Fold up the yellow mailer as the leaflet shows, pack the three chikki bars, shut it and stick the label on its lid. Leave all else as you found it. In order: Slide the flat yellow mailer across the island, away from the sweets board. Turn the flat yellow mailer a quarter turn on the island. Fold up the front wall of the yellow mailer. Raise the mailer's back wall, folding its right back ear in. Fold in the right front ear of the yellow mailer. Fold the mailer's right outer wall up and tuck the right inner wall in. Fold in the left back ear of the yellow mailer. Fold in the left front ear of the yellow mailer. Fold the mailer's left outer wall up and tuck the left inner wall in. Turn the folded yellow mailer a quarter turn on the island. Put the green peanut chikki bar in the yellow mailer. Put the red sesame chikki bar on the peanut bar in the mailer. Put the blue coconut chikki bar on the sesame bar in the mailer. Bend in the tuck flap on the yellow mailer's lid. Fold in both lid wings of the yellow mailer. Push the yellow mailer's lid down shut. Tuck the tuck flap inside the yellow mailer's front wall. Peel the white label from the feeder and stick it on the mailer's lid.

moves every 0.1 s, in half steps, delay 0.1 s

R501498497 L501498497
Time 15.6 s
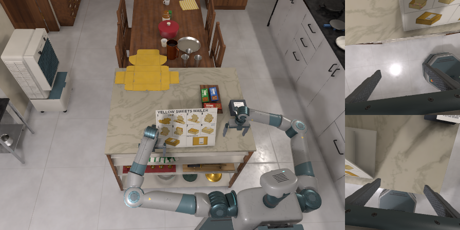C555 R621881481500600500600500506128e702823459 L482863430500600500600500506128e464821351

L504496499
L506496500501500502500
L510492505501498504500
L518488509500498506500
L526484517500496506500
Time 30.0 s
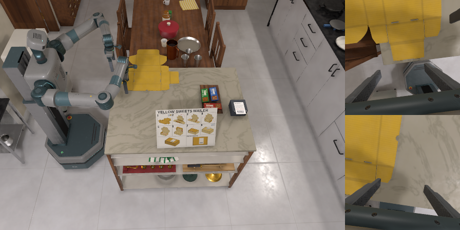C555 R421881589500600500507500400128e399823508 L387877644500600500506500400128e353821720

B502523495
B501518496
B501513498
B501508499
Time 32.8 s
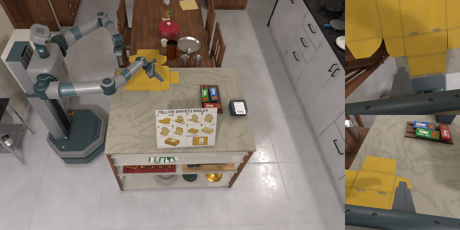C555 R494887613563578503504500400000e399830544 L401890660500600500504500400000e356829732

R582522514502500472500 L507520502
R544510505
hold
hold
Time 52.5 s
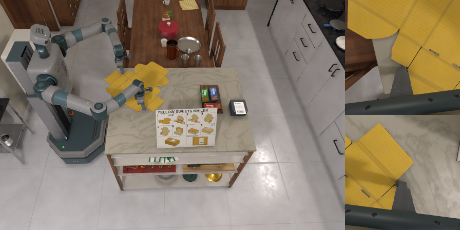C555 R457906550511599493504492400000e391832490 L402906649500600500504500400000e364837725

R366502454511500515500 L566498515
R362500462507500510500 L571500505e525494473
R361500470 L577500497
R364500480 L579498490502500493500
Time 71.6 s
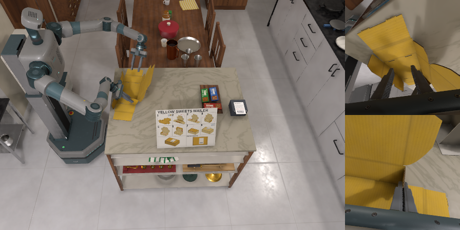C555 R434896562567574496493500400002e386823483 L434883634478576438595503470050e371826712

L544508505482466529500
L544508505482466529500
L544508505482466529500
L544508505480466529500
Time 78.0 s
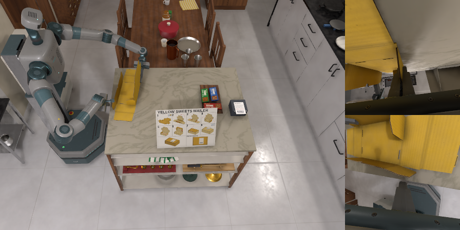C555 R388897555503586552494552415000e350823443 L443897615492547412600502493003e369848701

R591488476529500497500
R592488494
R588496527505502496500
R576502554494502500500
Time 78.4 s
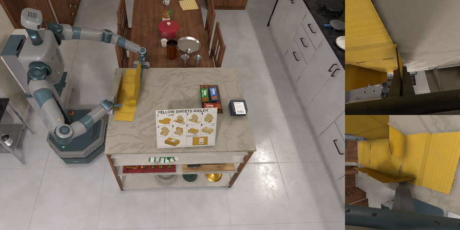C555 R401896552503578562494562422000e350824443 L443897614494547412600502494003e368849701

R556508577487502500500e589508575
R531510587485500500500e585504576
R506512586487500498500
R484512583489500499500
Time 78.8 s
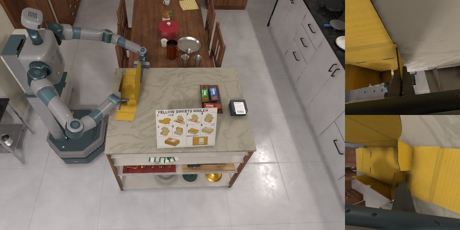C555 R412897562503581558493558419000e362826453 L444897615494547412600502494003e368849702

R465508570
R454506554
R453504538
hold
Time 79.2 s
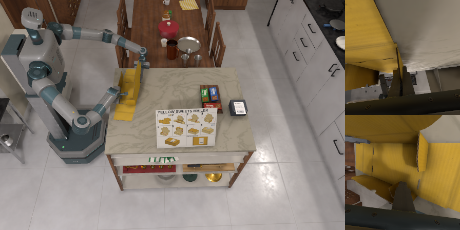C555 R407899575503584554494554416000e370827462 L443897615492547412600502493003e368848701

R501498497
R530494474
R546492448502500499500
R538488427504500499500
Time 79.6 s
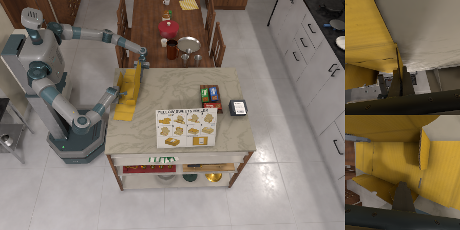C555 R408898575503584554494555416000e370828462 L443897615492547412600502492003e368848701

R509484409502500499500e453476444
R471482408497500499500
R430482436
R402486476
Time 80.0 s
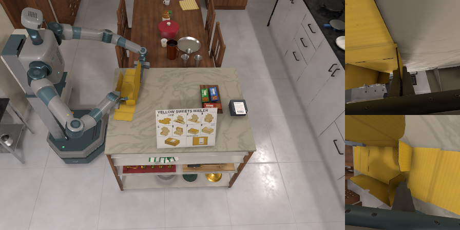C555 R410897562504583555494555417000e363824454 L443897615492547412600502492003e368848701

R397490520
R414492554
R460494580
R501496584501500502500e564514564
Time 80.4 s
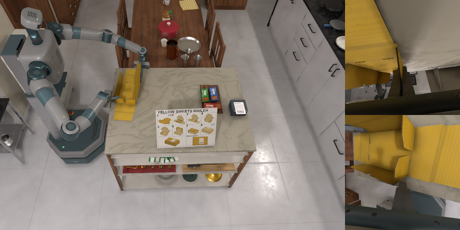C555 R393895563504584554494554416000e358824449 L443897615493547412600502493003e368848701

R526498561
R529498533
R518498511
hold
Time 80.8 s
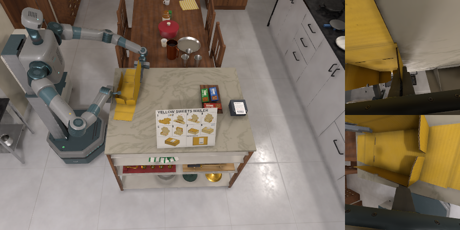C555 R397895573503584554493554416000e366826457 L443897615492547412600502493003e369848701

hold
hold
R500498500
hold
R488498502
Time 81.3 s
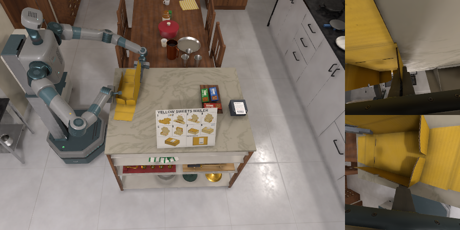C555 R398895573503584554494555416000e366826457 L443897615493547412600502493003e368848701

R475498495
R467496462
R469492422497500499500
R486488389492500500500
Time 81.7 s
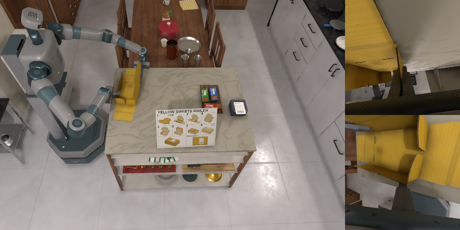C555 R395894572503584554494554416000e365825455 L443897615493547412600502493003e368848701

R505488377484500501516
R533486378473500502500
R556488384465500503500e502456493 L498500501
R568494389459500504500e521458508
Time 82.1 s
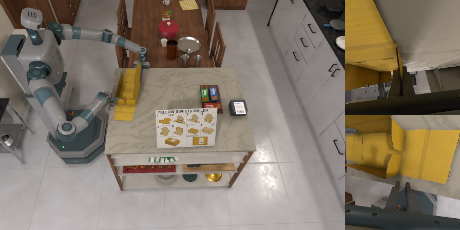C555 R395893552504588548493548413016e355820445 L443897615493547412600502493003e368848701

R568502390455500504500e533462519
R565512392455500504500
R561522393453500504500
R557528394453500502500
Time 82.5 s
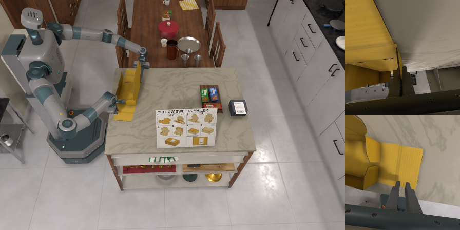C555 R407894532501597524493524403016e358814447 L443897615493547412600502493003e368848701

R552530400454500502500
R536520428467500502500
R519510460
R506502486
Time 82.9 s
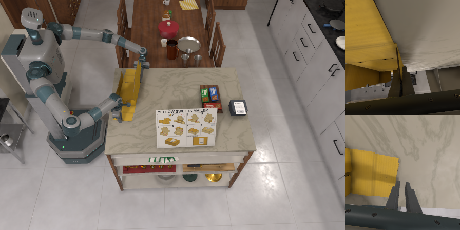C555 R415898517499600502492502400016e362812451 L443897615493547412600502493003e368848701

hold
hold
hold
R501518502499500498500
R501536504
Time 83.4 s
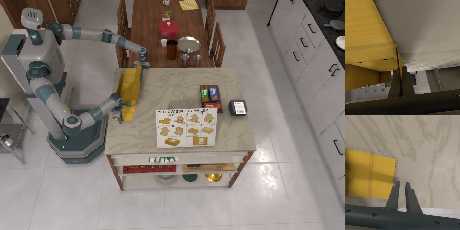C555 R416898516499600500492500400016e363812451 L443897615493547412600502493003e368848701

R502546506
R501540510
R501524516
R499512523
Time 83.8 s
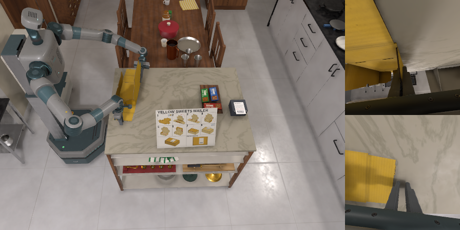C555 R416905516500600500492500400016e364815453 L443897615493547412600502493003e368848701

R500502525
R499500523
R500500519
hold
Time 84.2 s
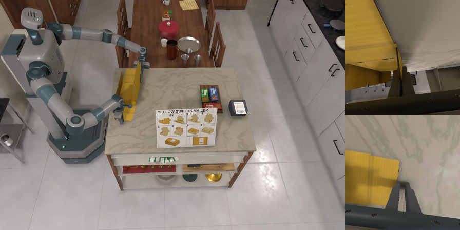C555 R416906519500600499492499400014e366817455 L443897615493547412600502493003e368848701

R500496513502498499500
R499490511504498499500
R500474513514498498500
R500456515527500498500
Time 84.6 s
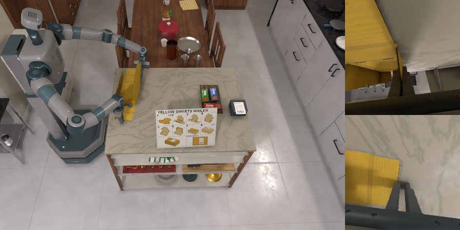C555 R416906520500600499492499400014e367817455 L443897616493547412600502493003e368848701

R500446521539500496500
R500444527545500496500e453488456
R500444534549498495500
R502444541551498496500
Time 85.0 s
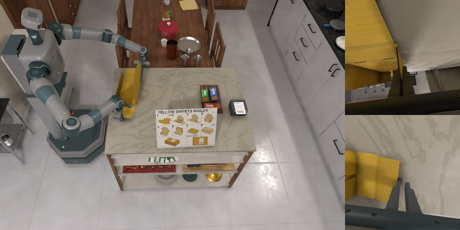C555 R417899522501599516492516402014e361815449 L443897616493547412600502493003e368848702

R503444549551500496500
R502446554551500496500
R503450556551500495500
R503454558551500495514
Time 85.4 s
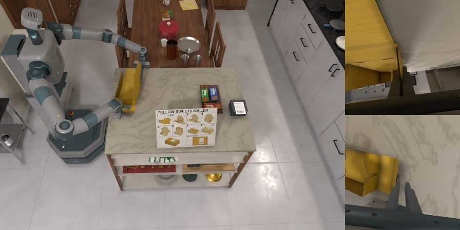C555 R417891529502591542493542410015e353815444 L443897615493547412600502493003e368848701

R502462560549500495500
R503470564545502496531
R503480568531502499500
R504486572516500499516e528516523
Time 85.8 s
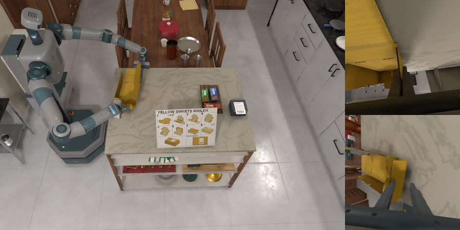C555 R418884538504576565495565424050e349819442 L443897615492547412600502492003e368848701

R503492577e541510531
R504498580e547508536
R504504585e551510541
R502508587498500501500
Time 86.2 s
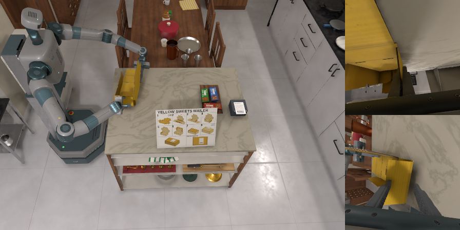C555 R419883551505571570495571429066e354821445 L443897615492547412600502492003e368848701

R501510577485500500500
R499514565473500502494
R499516549461500502500
R499518532454500502500
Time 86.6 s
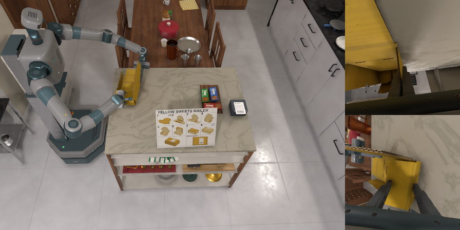C555 R420884563504575566494566425061e364821453 L443897615492547412600502492003e368848701

R500518519453500502500
R500516508451500503500
R499516503449500504500e571452587
R500516500448500502496
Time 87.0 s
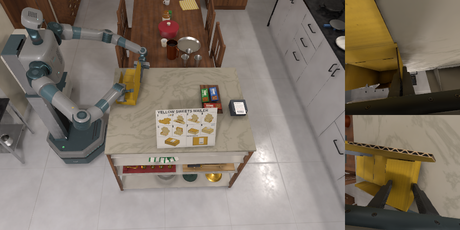C555 R420888568503589545493545411061e375815465 L443897615492547412600502492003e368848701

R499520498448500502500
R498524494449500504494
R497530490455500504500
R498540488461500502491
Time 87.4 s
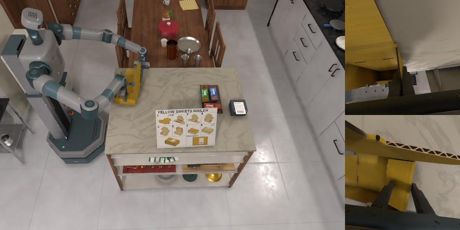C555 R420891568501598517493518402051e386808479 L443897615492547412600502493003e368849701

R496548489
R497554490
R496552493
R498542494498500501496
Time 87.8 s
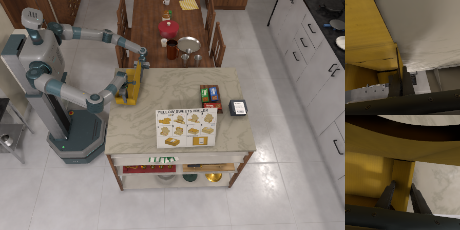C555 R420898566500600501493501400042e391809489 L443897615492547412600502493003e368849701

R498526492
R498512488500500500487
R497504482
R495502478
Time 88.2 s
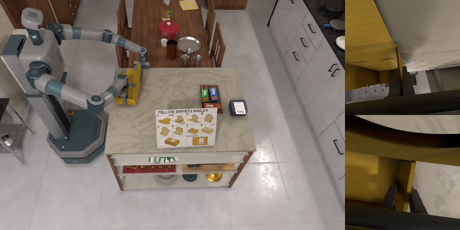C555 R420903566500600501493501400029e390812489 L443897615493547412600502493003e368849701

R495502478
R495502485496500501490
R496502487496500501490
R495502491496500501490
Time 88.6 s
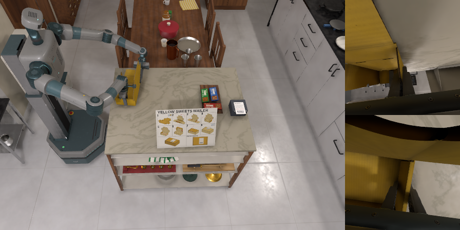C555 R420903564500600502493502400024e389812487 L443897614492547412600502493003e368849701

hold
R496502495496500501491
R496504495496500501491
R497502497498500501493
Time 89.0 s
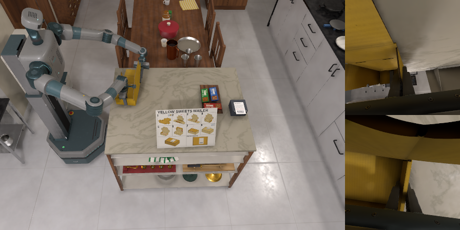C555 R420903563500600501493501400014e389812486 L443897614492547412600502493003e368849701

R497502499498500501494
R497502499500500500495
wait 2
R497510499
R497520499
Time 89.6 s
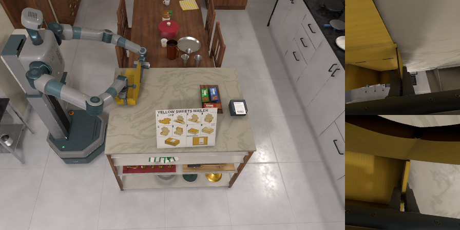C555 R420903563500600500493500400008e389812487 L443897614492547412600502493003e368849701

R497526499
R497532499
R497532499
R496528499
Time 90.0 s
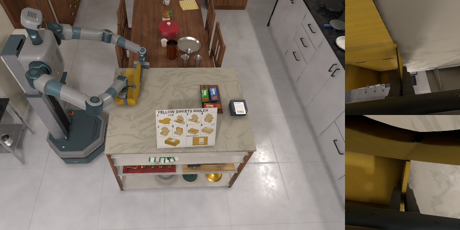C555 R420904563500600500493500400009e389812487 L443897615493547412600502493003e368848701

R496514499
R496502499
R496500499
hold
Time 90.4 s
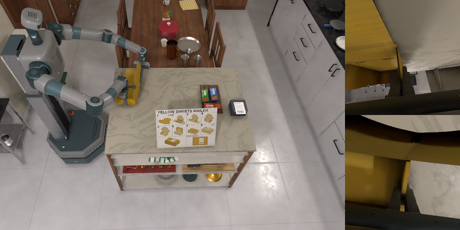C555 R420905563500600500493500400009e389813487 L443897615493547412600502493003e368849701

hold
hold
L500498500501500497537
L501494504
L503476537
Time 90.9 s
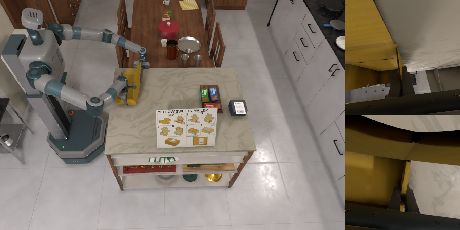C555 R420905563500600500493500400009e389813487 L443897615493547412600502493003e368849701

L504456574
L506442605501502496500
L504440608501508491500e501458529
L505456584503516482500e511460509
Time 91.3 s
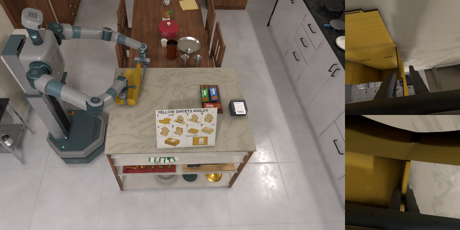C555 R420905563500600500493500400009e389813487 L444892624493547412600500493040e367845706

L507472555504524472500
L506490525506528465500
L506498511507530462460
L505504503507530462500
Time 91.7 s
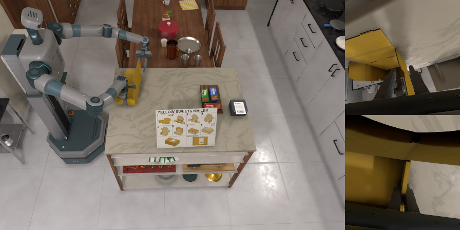C555 R420905563500600500493500400009e389812487 L446886635491549414598490483040e369840707

L506506500507530462500
L505506494507530462500
L505508494509530462500
L504510492509530462500
